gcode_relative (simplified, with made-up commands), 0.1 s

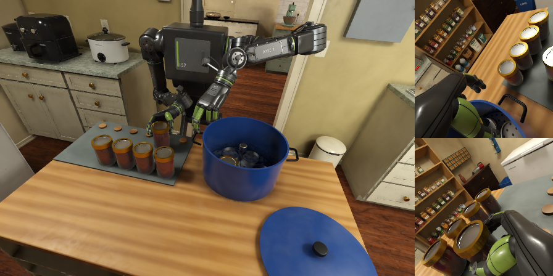R 398 -58 93, 90 29 -31, 30 -95 -1, 61, tips 15 8 124, 23 84 125, 6 84 125, -11 43 56, -22 42 51. L 463 143 214, 0 1 -100, -87 49 0, 82, tips 15 1 124, 24 -95 125, 6 -95 125, -10 -40 66, -21 -39 59. Base. Camera 1049 237 596, -79 -12 -60, -18 98 5

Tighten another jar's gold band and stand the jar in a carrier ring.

T1 G91 G1 X-1.2 Y12.6 Z-1.5 A-0.1 B0.0 C-1.4 S45.9
T2 G91 G1 X-8.5 Y-12.5 Z0.3 A0.2 B-0.5 C8.0 S81.9
